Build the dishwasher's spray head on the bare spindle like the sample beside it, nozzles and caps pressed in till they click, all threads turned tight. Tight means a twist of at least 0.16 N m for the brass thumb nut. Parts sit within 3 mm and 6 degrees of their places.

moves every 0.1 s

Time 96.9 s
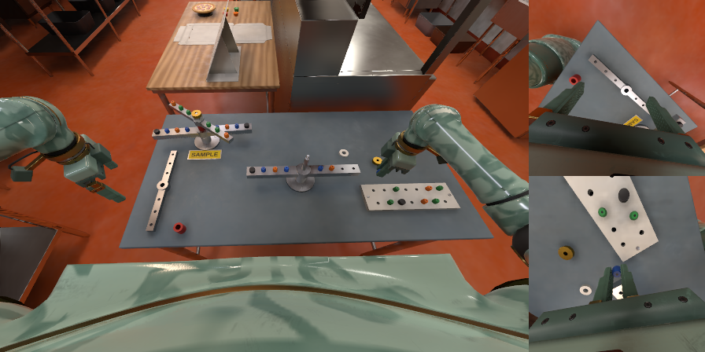C560 R590629327497600500467499406015e617578257 L396609307500600500449499586110e361549244

R447496514500500502500
R451497513e475511524
R455499512e475511522
R467501509e481507516
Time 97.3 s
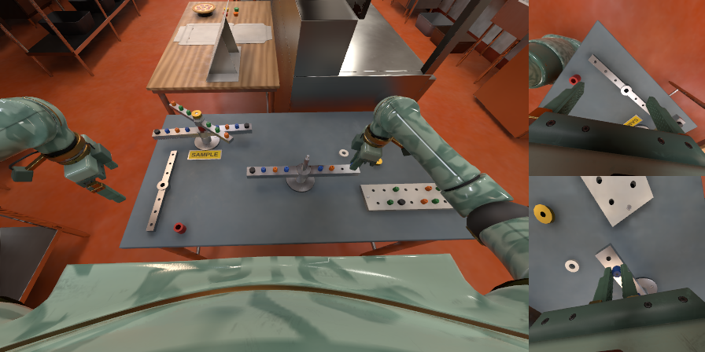C560 R570629333496600500468498405015e607582268 L396609307500600500449500586110e362549244

R480502505500500501500e487505509
R491501502
hold
hold
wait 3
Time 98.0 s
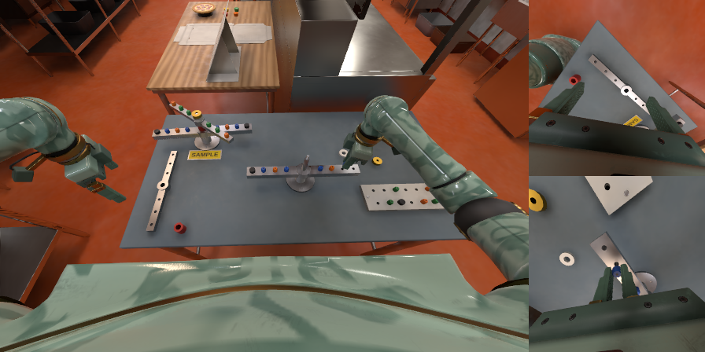C560 R567629334495600500467498405015e604584271 L396610307500600500449500586110e362550244

hold
R501503500
R501506501
R500509500
R500512500
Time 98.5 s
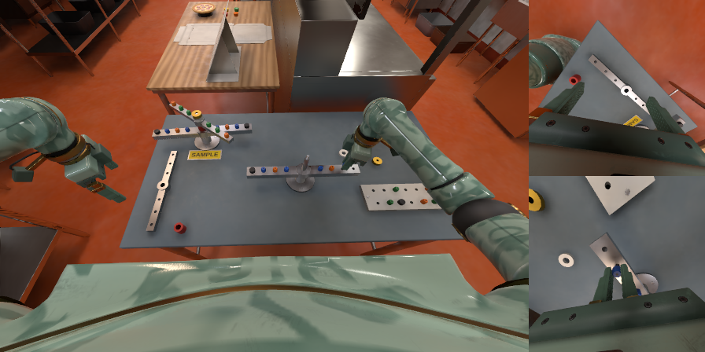C560 R567632334495600500467498405015e603585270 L396610307500600500449500586110e362550244

R500513500
R500513500
R500513499
R500516499
